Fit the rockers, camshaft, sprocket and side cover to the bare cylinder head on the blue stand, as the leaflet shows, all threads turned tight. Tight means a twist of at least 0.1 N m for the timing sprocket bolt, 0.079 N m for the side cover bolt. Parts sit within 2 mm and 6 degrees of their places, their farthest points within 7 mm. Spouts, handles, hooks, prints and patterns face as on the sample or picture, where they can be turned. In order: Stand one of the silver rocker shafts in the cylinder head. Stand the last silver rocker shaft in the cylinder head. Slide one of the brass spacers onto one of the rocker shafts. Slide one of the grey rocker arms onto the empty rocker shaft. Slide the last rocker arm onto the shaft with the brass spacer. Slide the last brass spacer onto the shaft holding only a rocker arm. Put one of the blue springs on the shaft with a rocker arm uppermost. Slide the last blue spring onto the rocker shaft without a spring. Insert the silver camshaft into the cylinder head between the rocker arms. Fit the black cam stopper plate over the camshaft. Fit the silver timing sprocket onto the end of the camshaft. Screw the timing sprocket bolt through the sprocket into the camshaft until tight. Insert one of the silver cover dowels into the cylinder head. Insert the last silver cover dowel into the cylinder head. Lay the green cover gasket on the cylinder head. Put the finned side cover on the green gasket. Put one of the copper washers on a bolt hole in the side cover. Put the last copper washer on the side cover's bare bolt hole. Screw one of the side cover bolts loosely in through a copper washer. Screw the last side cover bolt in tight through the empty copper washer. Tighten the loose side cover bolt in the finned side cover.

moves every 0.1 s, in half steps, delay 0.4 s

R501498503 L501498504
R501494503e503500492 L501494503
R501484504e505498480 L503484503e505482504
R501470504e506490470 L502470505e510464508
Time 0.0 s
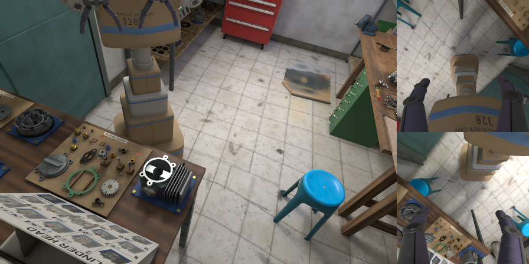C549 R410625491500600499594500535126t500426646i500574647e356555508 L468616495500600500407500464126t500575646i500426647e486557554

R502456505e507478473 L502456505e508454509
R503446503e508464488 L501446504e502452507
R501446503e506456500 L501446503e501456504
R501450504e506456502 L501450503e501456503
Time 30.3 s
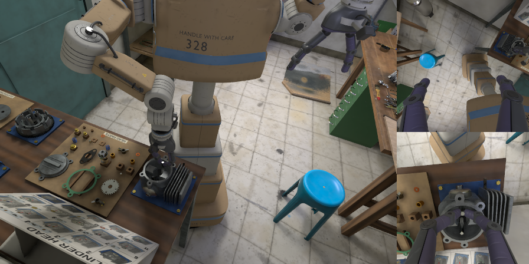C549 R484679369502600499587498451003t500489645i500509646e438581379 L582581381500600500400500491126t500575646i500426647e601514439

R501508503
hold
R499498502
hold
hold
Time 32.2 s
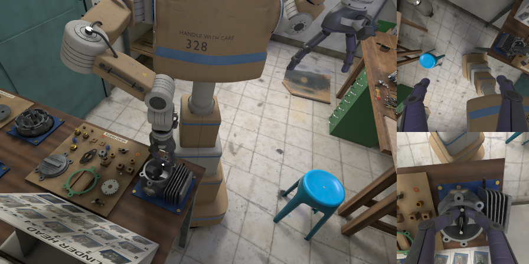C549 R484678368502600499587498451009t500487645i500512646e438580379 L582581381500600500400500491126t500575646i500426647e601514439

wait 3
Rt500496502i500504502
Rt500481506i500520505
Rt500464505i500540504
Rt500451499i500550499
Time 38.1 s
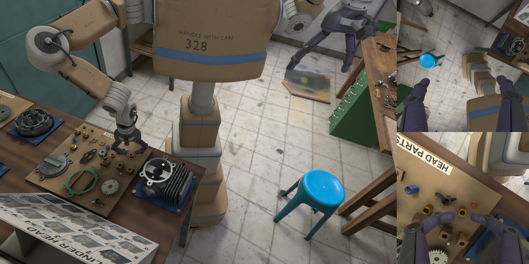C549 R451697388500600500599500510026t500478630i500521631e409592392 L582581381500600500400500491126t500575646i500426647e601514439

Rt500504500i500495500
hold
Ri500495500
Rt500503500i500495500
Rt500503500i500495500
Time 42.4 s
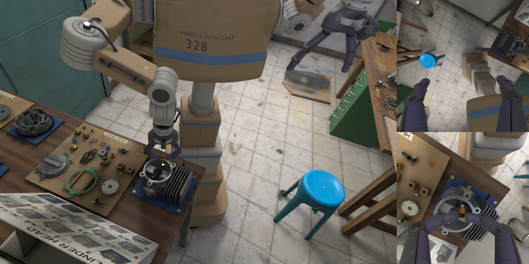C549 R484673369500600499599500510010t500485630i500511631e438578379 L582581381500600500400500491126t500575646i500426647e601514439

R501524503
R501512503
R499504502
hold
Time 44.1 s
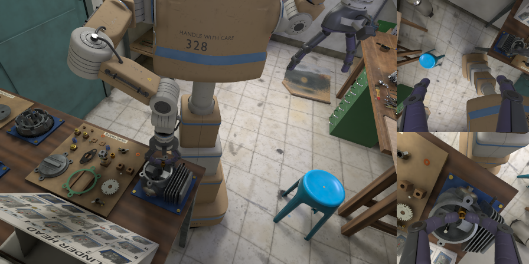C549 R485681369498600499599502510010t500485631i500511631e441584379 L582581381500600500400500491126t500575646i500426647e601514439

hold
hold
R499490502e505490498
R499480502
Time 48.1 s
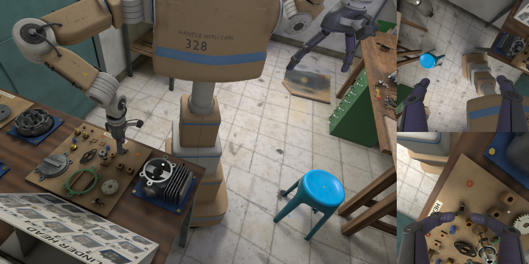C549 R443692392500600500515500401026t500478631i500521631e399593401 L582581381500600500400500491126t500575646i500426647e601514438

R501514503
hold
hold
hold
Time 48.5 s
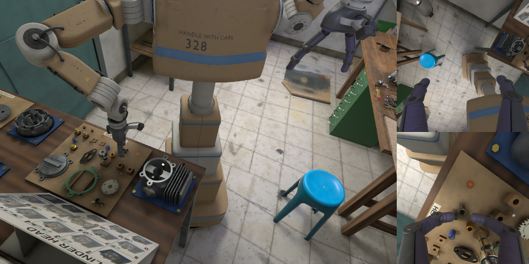C549 R443696392500600500514500401026t500478631i500521631e400595400 L582581381500600500400500491126t500575646i500426647e601514438

Rt500507500i500494500
hold
hold
Rt500503499i500494499
Ri500494500
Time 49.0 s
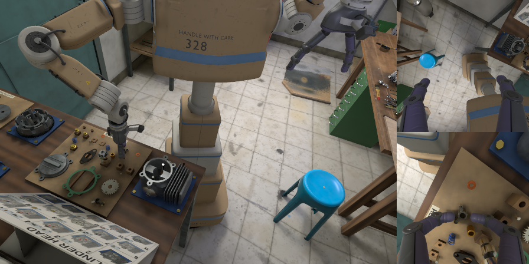C549 R443699392500600500514500401026t500478631i500521631e400597400 L582581381500600500400500491126t500575646i500426647e601514439

Rt500503500i500495500
Rt500500499i500498499
Rt500503497i500494496
Rt500506495i500489493
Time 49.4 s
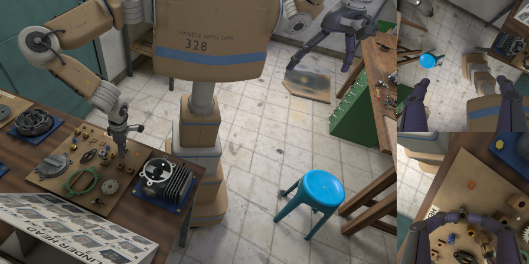C549 R443699392500600500514500401013t500485630i500515631e400597400 L582581381500600500400500491126t500575646i500426647e601514438

Rt500507495i500489493
Rt500509496i500487493
hold
hold
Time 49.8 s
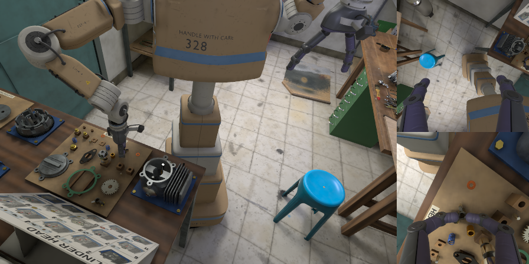C549 R443699392500600500514500401011t500485630i500512631e400597400 L582581381500600500400500491126t500575646i500426647e601514438

R502484501
R506468496
R521454482
R536444464500502500500
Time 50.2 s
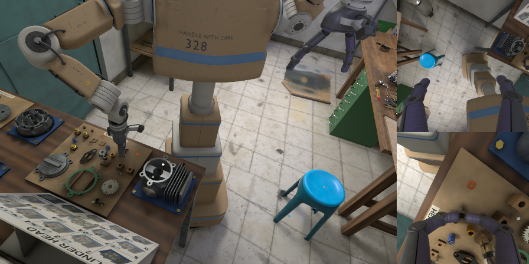C549 R443699392500600500514500401011t500485630i500513631e400597400 L582581381500600500400500491126t500575646i500426647e601514438

R548436453e540460459
R551432450e544454458
R554432447500502500500
R556438443
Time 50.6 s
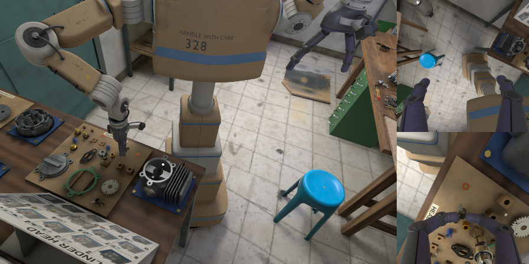C549 R446692389500600499514499401011t500485631i500512631e401594399 L582581381500600500400500491126t500575646i500426647e601514438

R559448438
R562460437500502500500
R563466433
R560470436
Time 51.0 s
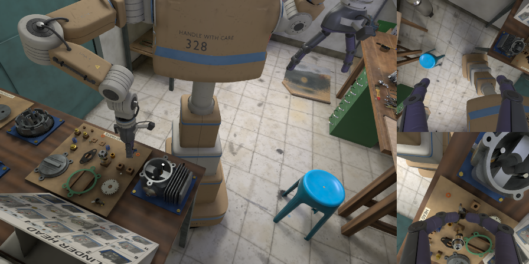C549 R456678378500600499512499401011t500485631i500512631e409585391 L582581381500600500400500491126t500575646i500426647e601514438

R552478446
R542490459498502499500
R525506477
R508518494
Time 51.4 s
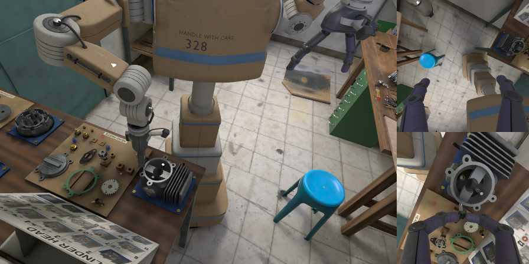C549 R469670364500600500511500401011t500485631i500512631e422580384 L582581381500600500400500491126t500575646i500426647e601514439

R499514502
hold
hold
hold
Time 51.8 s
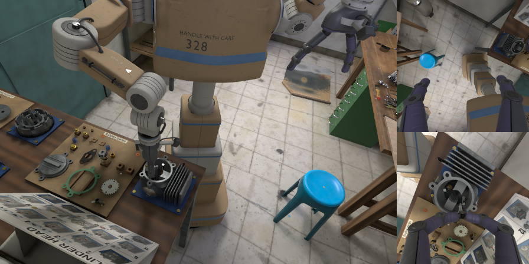C549 R477670356500600500510500401011t500485631i500512631e433580380 L582581381500600500400500491126t500575646i500426647e601514439

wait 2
R499498504
R497498503
Re503494499
hold
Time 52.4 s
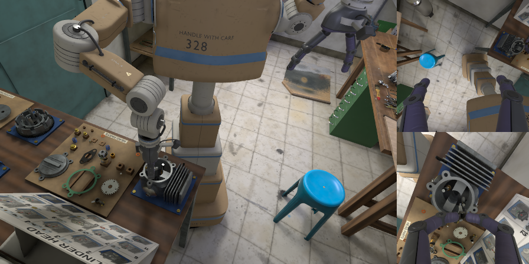C549 R477671356500600499510499401011t500485631i500512631e433581380 L582581381500600500400500491126t500575646i500426647e601514439

hold
hold
R503512499503502503500
R505528498506504506500
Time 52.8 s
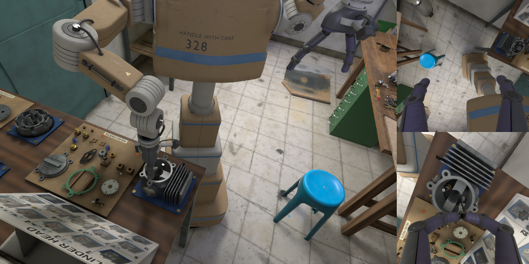C549 R476671356500600499511499401011t500485631i500512631e433581380 L582581381500600500400500491126t500575646i500426647e601514439

R505534498
R502530501
R499518502
hold
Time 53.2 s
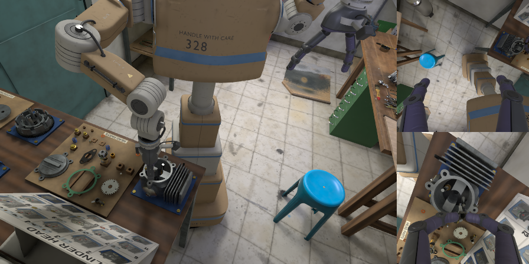C549 R476674356499600501509501400011t500485631i500512631e434581380 L582581381500600500400500491126t500575646i500426647e601514439

hold
hold
R499504502
R499510502
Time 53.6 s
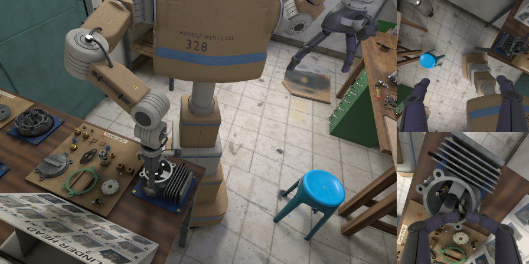C549 R477679355498600502509503400011t500485631i500512631e438585379 L582581381500600500400500491126t500575646i500426647e601514439

hold
hold
hold
Rt500504497i500493497
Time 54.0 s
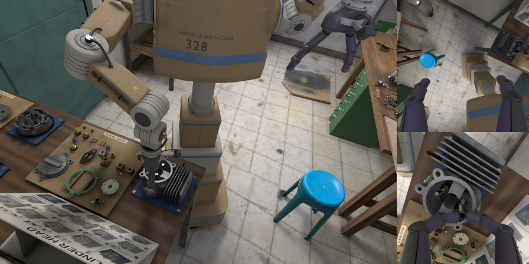C549 R477680355498600502509503400011t500485631i500512631e438586379 L582581381500600500400500491126t500575646i500426647e601514439

Rt500500499i500499500
Rt500498500i500502500
Rt500496500i500505500
Rt500497500
Rt500499500
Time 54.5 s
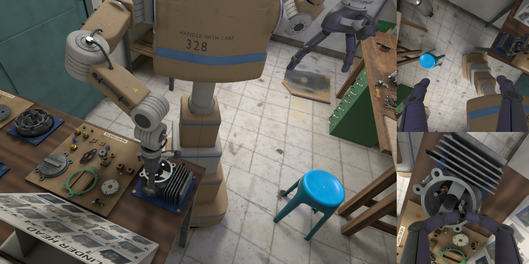C549 R477681355498600502509502400011t500485631i500512631e438586379 L582581381500600500400500491126t500575646i500426647e601514439

hold
Ri500500499
R501490503
R501476504
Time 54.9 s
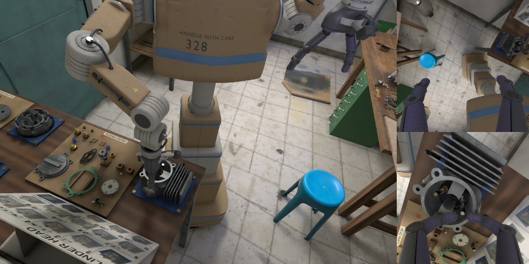C549 R477681355498600502509502400018t500482631i500516631e438586379 L582581381500600500400500491126t500575646i500426647e601514439

R496464511
R491460526
R486464533e475472504
R487474531e482476504
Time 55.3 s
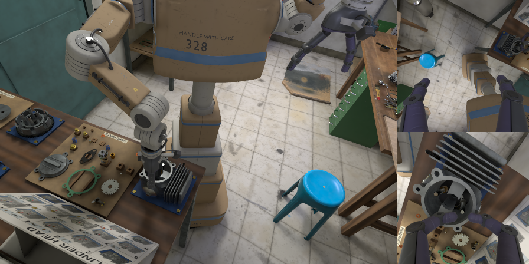C549 R477680355498600502509502400018t500482631i500517631e438586379 L582581381500600500400500491126t500575646i500426647e601514439

R492484523e490486503
hold
R498498506
hold
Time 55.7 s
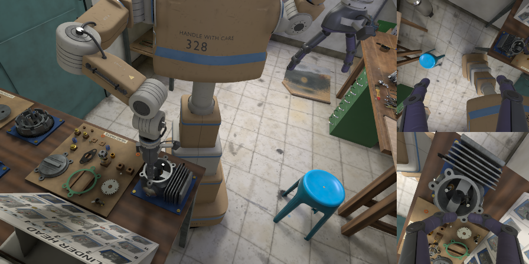C549 R475673359498600502509502400018t500482631i500517630e434581380 L582581381500600500400500491126t500575646i500426647e601514439

hold
Rt500488501i500512500
Rt500483505i500524512
Rt500475513i500532516
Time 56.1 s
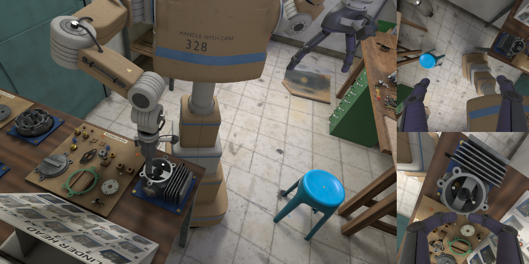C549 R474671362498600502509502400018t500482631i500517630e432579381 L582581381500600500400500491126t500575646i500426647e601514439

Rt500470513i500537512
Rt500465509i500535505
Rt500474503
Rt500484500
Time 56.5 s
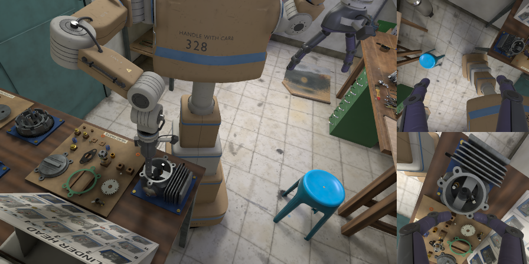C549 R474672362498600502509502400048t500468635i500533638e432579381 L582581381500600500400500491126t500575646i500426647e601514439

hold
hold
R508494513508500501500
R515490524519500500500e529492495
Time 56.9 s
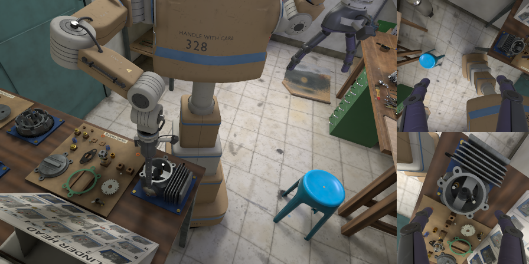C549 R474672362498600502509502400126t500428646i500574647e432579381 L582581381500600500400500491126t500575646i500426647e601514439

R519486532525500500500e539484492 Le498500495
R520484534530500500500e539486492
R519486532525500500500e536492493
R514492526521500501500e530500493
R507494515
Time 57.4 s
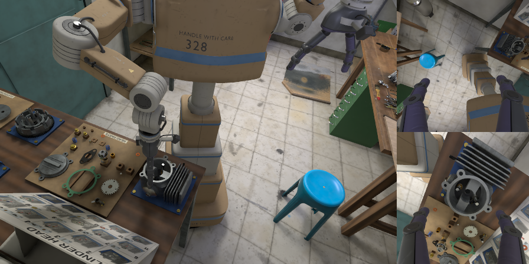C549 R475671364497600509509509401126t500425646i500574647e434578380 L582581381500600500400500491126t500575646i500426647e600514439

R502496507504500499500
hold
hold
R499510504
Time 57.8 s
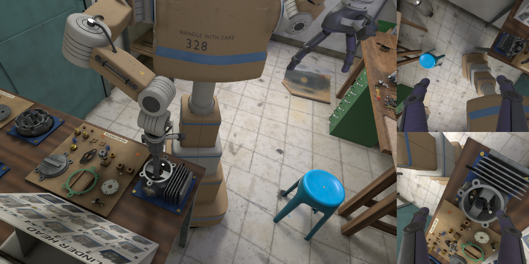C549 R479669371497596527509527404126t500425646i500574647e441576379 L582581381500600500400500491126t500575646i500426647e601514439

R501524504
R501534503
R499536502
R499536502498498499500
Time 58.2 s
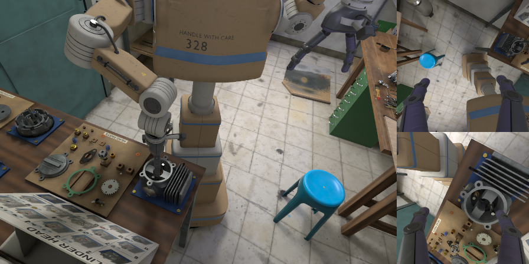C549 R479668371497596529509529405126t500425646i500574647e442577379 L582581381500600500400500491126t500575646i500426647e601514439

R499536504
R499534504
R499526502
R499514502
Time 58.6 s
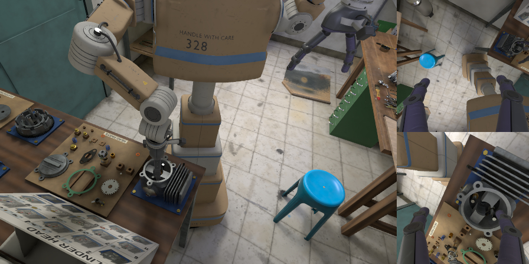C549 R480675371497596529509529405126t500425646i500574647e443581379 L582581381500600500400500491126t500575646i500426647e601514439

hold
hold
hold
R499502502
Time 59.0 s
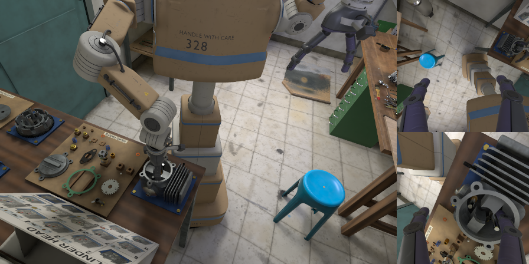C549 R479683371497596529510529405126t500425646i500574647e445586379 L582581381500600500400500491126t500575646i500426647e601514439

R499506502
R501508504
R501508504499500502500
R501506504
R500504506500502500500
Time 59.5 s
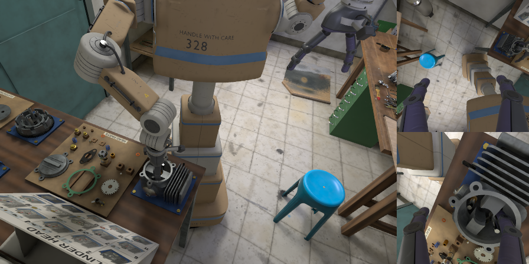C549 R479684371497596528510528405126t500425646i500574647e445587379 L582581381500600500400500491126t500575646i500426647e601514439

R500502506
hold
hold
hold
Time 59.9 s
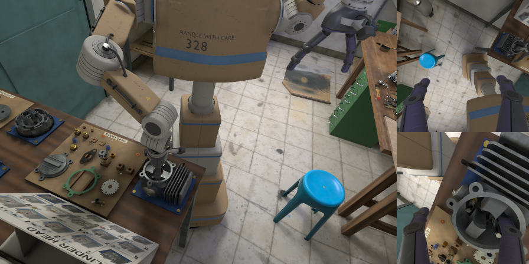C549 R480686371497596528509529405126t500425646i500574647e446588379 L582581381500600500400500491126t500575646i500426647e601514439

R499478502
R500458500
R500438500e494456498
R499426502
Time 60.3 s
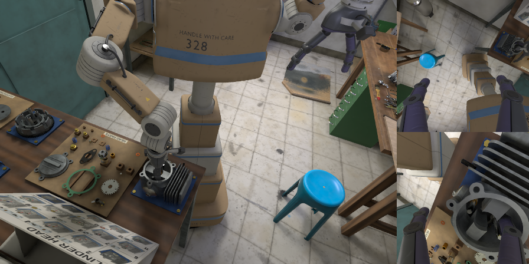C549 R480686372497596528509529405126t500425646i500574647e445589379 L582581381500600500400500491126t500575646i500426647e601514439

R496424501492500499500
R492434493484500499500
R484468478473500497500
R476498464469500498500
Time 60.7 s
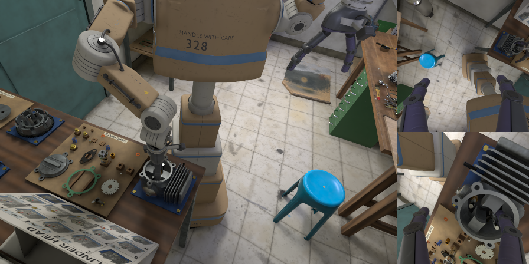C549 R480679371497596528509528404126t500425646i500574647e444584379 L582581381500600500400500491126t500575646i500426647e601514439

R476510464469500498500
R480508472475500498500
R490504486486500497500
R497500497
